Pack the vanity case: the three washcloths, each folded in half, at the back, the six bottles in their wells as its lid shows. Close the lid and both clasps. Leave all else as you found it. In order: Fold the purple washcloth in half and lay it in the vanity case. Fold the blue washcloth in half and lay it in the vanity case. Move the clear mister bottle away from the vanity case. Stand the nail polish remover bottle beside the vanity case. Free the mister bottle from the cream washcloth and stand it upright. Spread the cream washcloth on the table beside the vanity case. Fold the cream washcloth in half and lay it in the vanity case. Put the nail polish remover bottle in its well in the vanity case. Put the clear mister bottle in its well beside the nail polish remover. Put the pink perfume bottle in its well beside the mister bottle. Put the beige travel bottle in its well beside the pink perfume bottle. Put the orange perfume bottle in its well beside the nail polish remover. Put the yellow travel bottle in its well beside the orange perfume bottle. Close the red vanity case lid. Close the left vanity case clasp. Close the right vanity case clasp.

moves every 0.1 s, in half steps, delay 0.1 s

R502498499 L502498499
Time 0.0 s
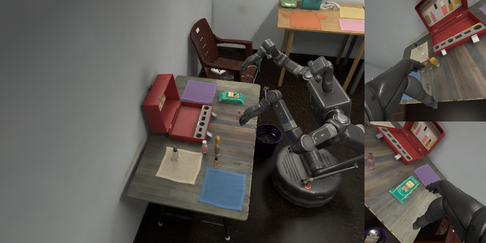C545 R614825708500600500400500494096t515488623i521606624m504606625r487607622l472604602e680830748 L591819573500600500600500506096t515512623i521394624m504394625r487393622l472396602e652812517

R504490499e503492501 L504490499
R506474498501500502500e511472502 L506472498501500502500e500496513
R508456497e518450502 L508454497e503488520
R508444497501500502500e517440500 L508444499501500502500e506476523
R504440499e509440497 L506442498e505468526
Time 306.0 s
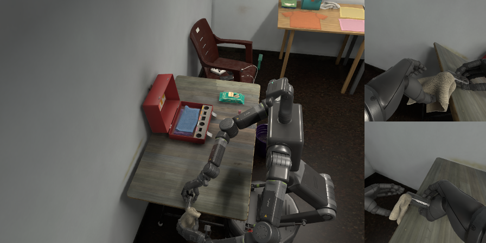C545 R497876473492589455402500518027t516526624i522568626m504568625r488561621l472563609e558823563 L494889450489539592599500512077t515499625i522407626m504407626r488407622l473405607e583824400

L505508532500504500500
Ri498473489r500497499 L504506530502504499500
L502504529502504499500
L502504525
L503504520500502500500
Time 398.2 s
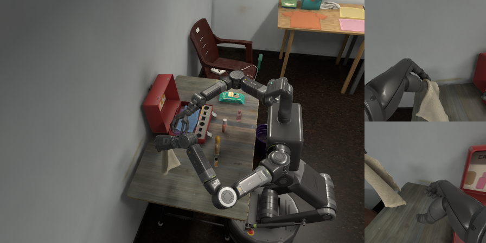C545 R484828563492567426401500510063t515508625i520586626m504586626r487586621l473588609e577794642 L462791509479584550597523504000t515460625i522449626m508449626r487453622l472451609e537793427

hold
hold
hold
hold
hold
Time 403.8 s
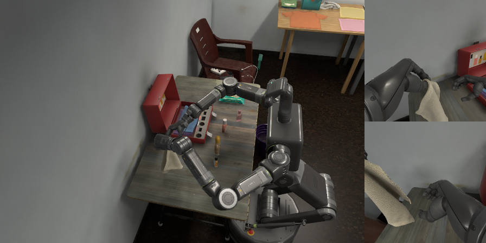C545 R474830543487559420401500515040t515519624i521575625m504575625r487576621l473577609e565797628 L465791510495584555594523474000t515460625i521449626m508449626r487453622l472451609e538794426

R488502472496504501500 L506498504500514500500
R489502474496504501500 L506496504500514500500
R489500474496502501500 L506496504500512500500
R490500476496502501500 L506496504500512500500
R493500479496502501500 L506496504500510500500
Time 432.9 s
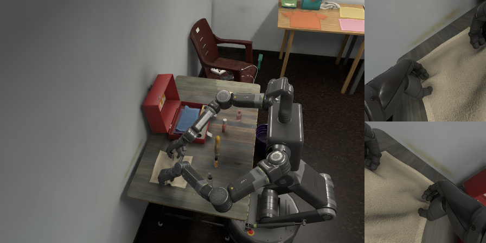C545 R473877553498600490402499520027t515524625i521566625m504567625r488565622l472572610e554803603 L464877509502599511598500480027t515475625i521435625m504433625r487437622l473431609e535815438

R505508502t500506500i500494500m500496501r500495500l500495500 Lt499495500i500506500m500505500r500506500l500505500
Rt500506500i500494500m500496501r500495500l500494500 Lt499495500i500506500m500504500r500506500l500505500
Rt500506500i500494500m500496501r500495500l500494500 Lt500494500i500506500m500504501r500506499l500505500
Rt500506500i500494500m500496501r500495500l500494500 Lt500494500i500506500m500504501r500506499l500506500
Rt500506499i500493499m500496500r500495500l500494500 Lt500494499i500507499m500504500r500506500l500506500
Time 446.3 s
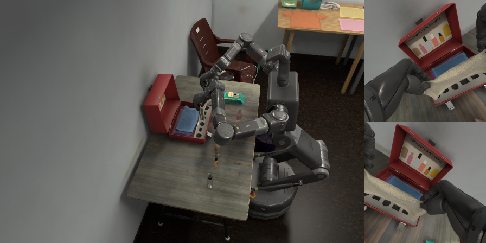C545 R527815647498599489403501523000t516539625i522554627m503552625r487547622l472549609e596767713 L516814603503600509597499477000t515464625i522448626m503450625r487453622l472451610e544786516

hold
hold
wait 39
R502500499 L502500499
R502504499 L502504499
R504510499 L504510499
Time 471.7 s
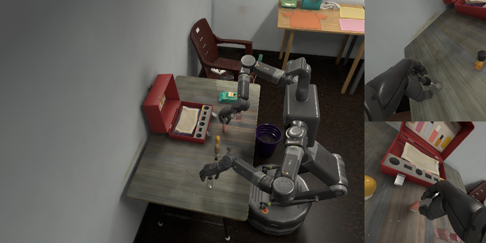C545 R558858610500600500416500555019t515529624i521561626m504564625r487556621l473559609e598783668 L527857500500600500597500477049t515485624i521421625m504422625r487421622l472419609e605796437

Rt501510498i499492498m500496499r500499501
hold
Rr500499500
hold
hold
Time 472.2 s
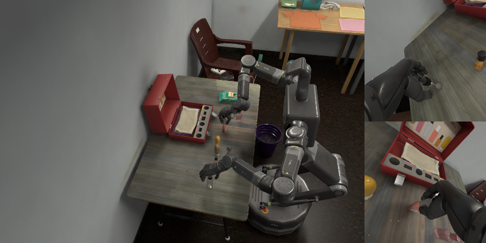C545 R558858610500600500416500555018t515529625i521560626m504564625r487556622l473558609e598783668 L527857500500600500597500477049t515485624i521421625m504422625r487421622l472419609e605796437

hold
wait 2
R503494501
R503488501
R501478502
R501470502
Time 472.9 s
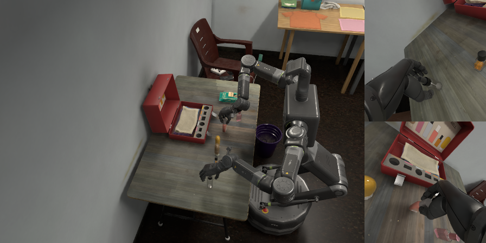C545 R558857610500600500417500555018t515529625i521560626m504564625r487556621l473558609e598782668 L527857500500600500597500477049t515485624i521421625m504422625r487421622l472419609e605796437

R501460502
R498454505
R491452510498496501500
R482454515500492500500e518472515
R475458519500488500500e520472516
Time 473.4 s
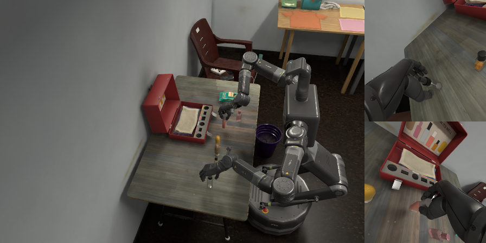C545 R557847611500600500416500554018t515529625i521560626m504564625r487556621l473558609e600777671 L527857500500600500597500477049t515485624i521421625m504422625r487421622l472419609e605796437

R469460521501488502500
R466466524499488503500
R462470526498486501500
R461478528500486500500
R461484528501486502500
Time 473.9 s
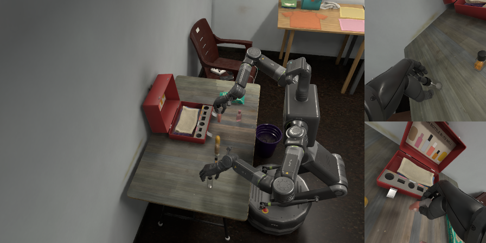C545 R547837617500600500410500543018t515529625i521560626m504564625r487556621l473558609e606772676 L527857500500600500597500477049t515485624i521421625m504422625r487421622l472419609e605795437

R459492527501488502500
R455496530500488500500e507502508
R455500530500486500500e503502503
R455498530501486502500t502512497
R455500530501488502500i500492497
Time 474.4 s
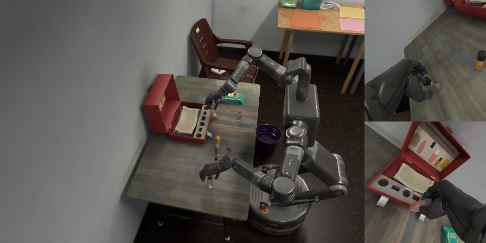C545 R536836624500600500405500533018t515529625i521560626m504564625r487556621l473558609e608773678 L527857500500600500597500477049t515485624i521421625m504422625r487421622l472419609e605795437

R459502527498488501500t502513497m500496499
R465512523498490501500t502514496i499491497
R472520518
R481526513501498502500
R488524508m500495498
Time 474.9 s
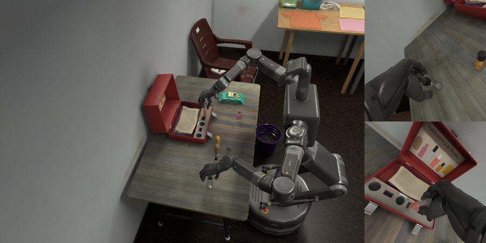C545 R524840631500600500403500524017t515530624i521560626m504564626r487556621l473558609e607778678 L527857500500600500597500477049t515485624i521421625m504422625r487421622l472419609e605795437

R496520506
R499510503
R499502503
R501500502
hold
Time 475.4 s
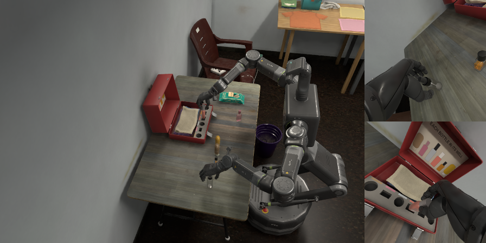C545 R523844631499600500403500523017t515530624i521560626m504564625r487556621l473558609e606780678 L527857500500600500597500477049t515485624i521421625m504422625r487421622l472419609e605795437

hold
hold
R504498499500504500500
R504500499499508503500e496492495
R503500497499510503500
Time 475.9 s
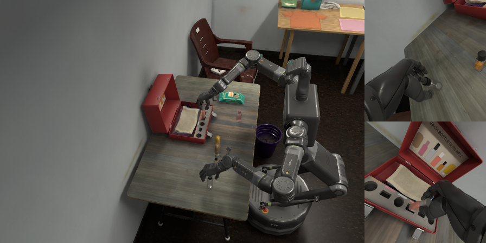C545 R523844631499600500403499525017t515530624i521560626m504564625r487556621l473558609e606779677 L527857500500600500597500477049t515485624i521421625m504422625r487421622l472419609e605795437

R504500499501510502500
R504500499501510502500
R504502499499510503500
R502504499t501513496
R503508501500502500500
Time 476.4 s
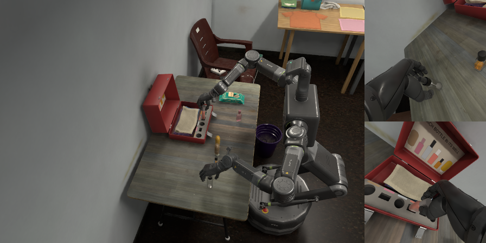C545 R523845630497600499406498534017t515530624i521560626m504564625r487556621l473558609e605779676 L527857500500600500597500477049t515485624i521421625m504422625r487421622l472419609e605795437

R503510501
R503508501
R503508501
R503508501
R503510501
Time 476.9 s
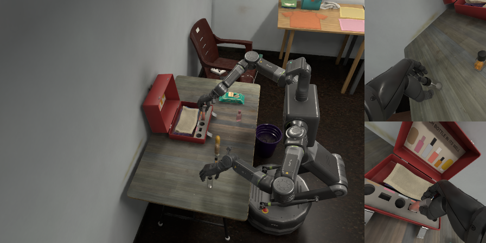C545 R523848630497600500406498534017t515530624i521560626m504564625r487556621l473558609e604781676 L527857500500600500597500477049t515485624i521421625m504422625r487421622l472419609e605795437

R503508501
R501508502
R501508502
R503510501
R503508501
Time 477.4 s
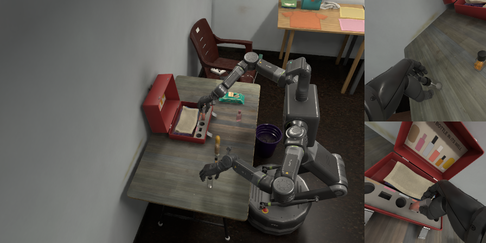C545 R523851630497600500406498534017t515530624i521560626m504564625r487556621l473558609e604783676 L527857500500600500597500477049t515485624i521421625m504422625r487421622l472419609e605795437

R503508501
R503512501t500513496i500490496m501495498
R503498501
hold
Rt501514496i499492497
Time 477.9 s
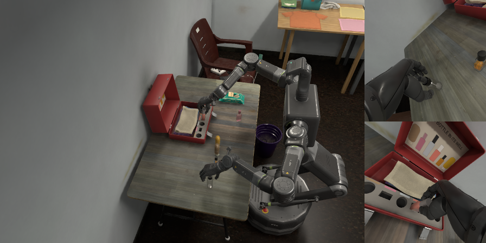C545 R523852630497600500406498534017t514529624i522559625m504563625r487556621l473558609e604783676 L528857500500600500597500477049t515485624i521421625m504422625r487421622l472419609e605795437

hold
hold
hold
Rt502511498i499494498m500496499 L501496502t500497500i500503500m500502500r500503500l500504500
Rt501504499i500498499m500499499 L499496504t500495500i500505500m500504500r500505500l500506500
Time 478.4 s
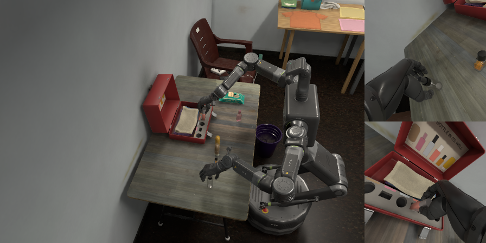C545 R523852630497600500406498534017t514529624i521559625m504563625r487556621l473558609e604783676 L527857500500600500597500477049t515485624i521422625m504422625r487421622l472419609e605795437

Rt500499500i500501500m500501500l500501500 Lt500495500i500505500m500504500r500505500l500506500
Rt500499500i500501500m500501500r500502500l500502500 Lt500496500i500505500m500504500r500505500l500506500
Rt500498500i500501500m500502500r500503500l500503500 Lt500496500i500505500m500504500r500506500l500506500
R503496501t500498500i500502500m500503500r500503500l500503500 Li500505500m500504500r500506500l501506500
R503492501t500495500i500507500m500506500r500507500l500507500 Lt500496500i500505500m500504500r500506500l501506500
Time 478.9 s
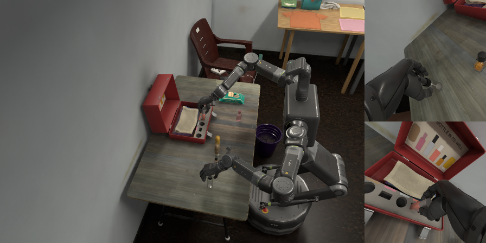C545 R523852630498600500406498534022t513527624i521561625m504566625r487558621l473561609e604783676 L527857500500600500597500477035t515478624i521430625m504428625r487430622l472429609e604796438

R503482501t501492500i500513500m500509500r500515500l500512500 Lt500496500i500505500m500504500r500506500l500505500
R503470501t501494500l500511500 Lt500496500i500505500m500504500r500506500l500504500
R503456503r500510500l500510500 Lt500496500i500505500m500504500r500506500l500504500
R508448510t501499500m500501500 Lt500496500i500505500m500504500r500506500l500505500
R517446519500498500500 Lt500496500i500505500m500504500r500506500l500504500
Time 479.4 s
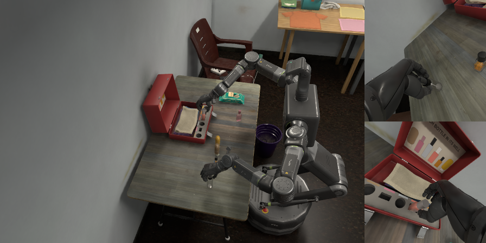C545 R523845631497600500406498534040t514519624i521574625m504575625r487574622l473576610e605779677 L527857500500600500597500477022t515473624i521437626m504434625r487440622l473437609e604796437

R531454534500496500500l499500500e535474528 Lt500501500i500501500m500504500r500506500l500504500
R542464549499494498500 Lm500504500r500506500l500505500
R549472557499494498500 L501498502t500494499i500504499m500499500r500499500l500501500
R550476559499494498500 Lt501487497i499507498m500499499
R550476559499494498500 Lt501486497m500500499l500499500
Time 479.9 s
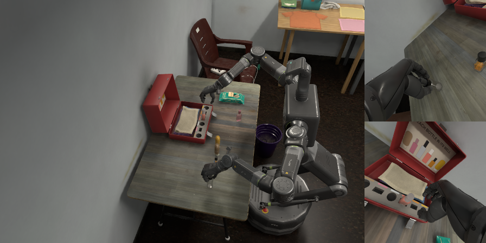C545 R531835640498600500405498531041t515519624i521574625m504575625r487575622l472577610e616776685 L527857500500600500597500477020t515474625i521439626m504438625r487447622l472443609e604796438

R550476559499494498500 Lt501489497i499507498m500503499
R550476559501494497500e570498537 Lt501490498m500504499
R552480558501494497500e568498531 Li500508498r500501500
R553484556500494500500e572508530
R556488557500492500500e579512526
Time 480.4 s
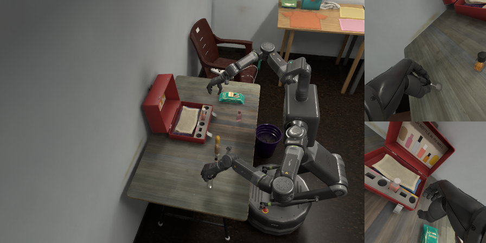C545 R545830656499600500403500525041t515519624i521574625m504575625r487575622l472577610e634776695 L527857500500600500597500477018t515471624i521440626m504437625r487444622l472442609e604796438

R558496556499492498500 Lt501489497
R559500554499490498500 Lt501488497
R561504553500490500500 Li499508497
R561504553500492500500
R562506550500492500500 L502498499
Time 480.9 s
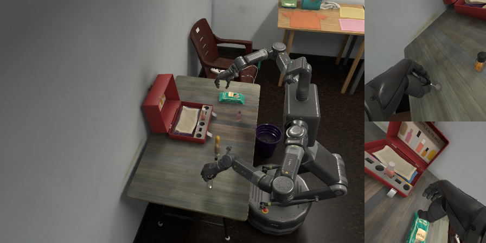C545 R561829672499600500401500517041t515519624i521574625m504575625r487575622l472577610e660783702 L527857500500600500597500477018t515471624i521440626m504437625r487444622l472442609e604795438

R560506551500490500500 Lt501487497
R560508551500490500500 Lt501487496
R561508553499492498500 Li500509497
R558506550499492498500 Lm500504498
R555506549502492499500
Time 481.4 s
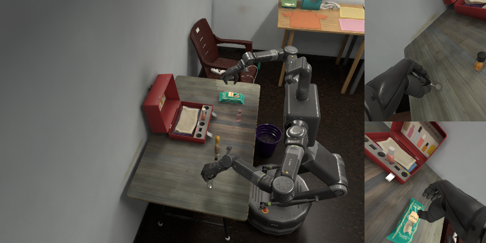C545 R576831684499600499400499509041t515519624i521574625m504575625r487575622l472577610e676789702 L527857500500600500597500477017t515470624i521440626m504436625r487444622l472442609e604795438

R548504541502492499500e550526485 Lt502487496i499509497
R539504533500494500500e538524489 Lt502486496
R525502523e525516491
R513500512500498500500
R506500506
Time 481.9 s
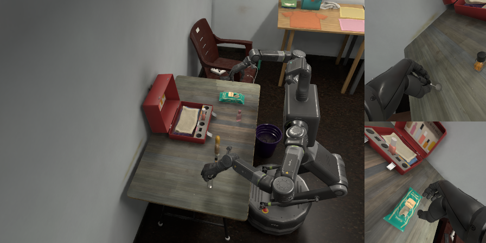C545 R587833694499600500400499503041t515519624i521574625m504575625r487575622l472577610e689795699 L527857500500600500597500477017t515470624i521440626m504437625r487444622l472442609e604796438

R503500501
hold
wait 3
R497500499 L497500499
L497500497
hold
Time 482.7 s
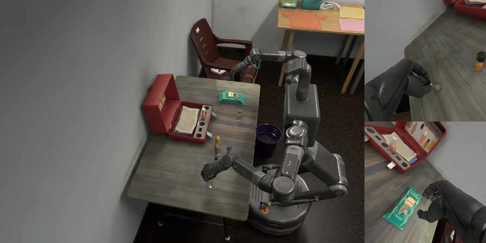C545 R588833695499600500400499503041t515519624i521574625m504575625r487575622l472577610e689795699 L527857500500600500597500477017t515470624i521440626m504437625r487444622l472442609e604796438

R499498498
hold
L500498500
L500492500
L498484501
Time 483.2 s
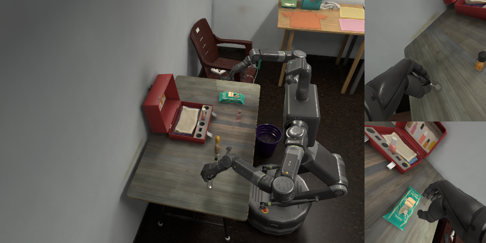C545 R588833695499600500400499503041t515519624i521574625m504575625r487575622l472577610e689795699 L527857500500600500597500477017t515470624i521440626m504437625r487444622l472442609e604796438

L496472501
L496462506
L491456516
L485458529500502500500
L476466546
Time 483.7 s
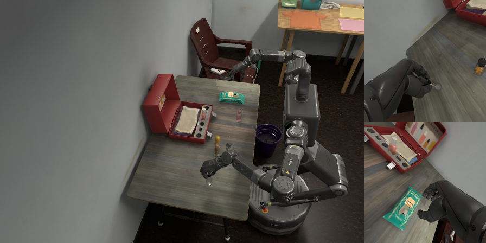C545 R588833695499600500400499503041t515519624i521574625m504575625r487575622l472577610e689795699 L525848502500600500597500477017t515470624i521440626m504437625r487444622l472442609e602795439

L472476559500502500500
L470480566500504500500
L470480566
L472482565500504500500
L472482565e447498544
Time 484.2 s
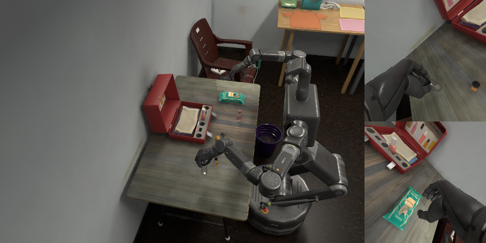C545 R588833695499600500400499503041t515519624i521574625m504575625r487575622l472577610e689795699 L518842518500600500597500474017t515470624i521440626m504437625r487444622l472442609e586798449

L472480565501502502500
L471480563500504500500
L474482564500504500500
L476482565
L483486567501504502500
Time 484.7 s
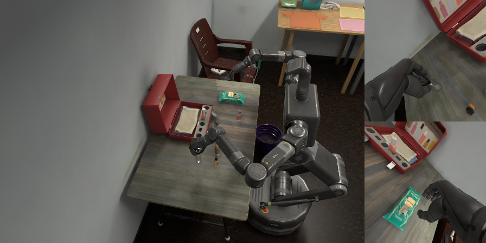C545 R587833695499600500400499503041t515519624i521574625m504575625r487575622l472577610e689795699 L510838536500600500596500471017t515470624i521440626m504437625r487444622l472442609e573797463

L491490567
L500494568500504500500
L508496571e471494550
L512498570501502502500t501487497i499510497
L512496570501504502500
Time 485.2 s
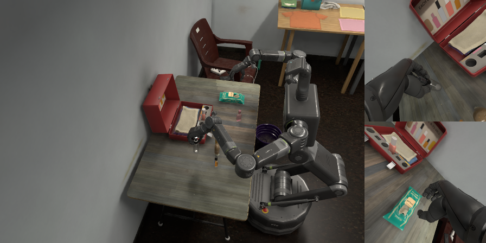C545 R587833695500600500400500503041t515519624i521574625m504575625r487575622l472577610e689795699 L509836553500600499595499468017t515470624i521440626m504437625r487444622l472442609e566797474

L512498572
L512498570500504500500
L514498569
L514498569502504499500e482494559
L512498570
